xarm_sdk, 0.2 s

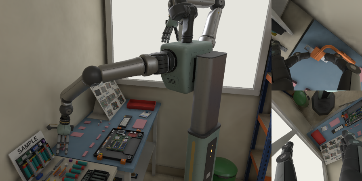R 292 -179 603, 0 0 -100, 0 100 0, 126, tips 0 -75 145, 23 74 147, 0 74 147, -23 74 147. L 467 637 30, 7 20 -98, 88 -47 -3, 34, tips 0 28 129, 23 -95 135, 0 -23 130, -23 -95 135. Base. Camera -660 1139 790, 66 -67 -34, -71 -71 0
right.set_servo_cartesian([292.2, -178.5, 603.4, 179.9, -0.1, -179.9])
right.set_gripper_position(850)
right.move_thumb(0.0, -75.3, 145.1)
right.move_index(23.0, 73.7, 146.7)
right.move_middle(0.0, 73.6, 146.7)
right.move_ring(-23.0, 73.6, 146.7)
left.set_servo_cartesian([466.7, 636.9, 29.9, -178.0, -12.0, 61.3])
left.set_gripper_position(228)
left.move_thumb(0.0, 28.3, 129.4)
left.move_index(23.0, -95.3, 135.1)
left.move_middle(0.0, -23.3, 130.2)
left.move_ring(-23.0, -95.1, 135.3)
base.move(0.0, 0.0, 0.0)

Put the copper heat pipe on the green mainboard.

right.set_servo_cartesian([291.9, -178.6, 603.5, 179.9, -0.1, -179.9])
left.set_servo_cartesian([466.9, 636.9, 43.3, -178.0, -12.0, 61.3])
left.set_gripper_position(127)
left.move_thumb(0.0, 24.3, 127.8)
left.move_index(23.0, -90.9, 138.0)
left.move_middle(0.0, -19.1, 129.1)
left.move_ring(-23.0, -90.5, 138.8)
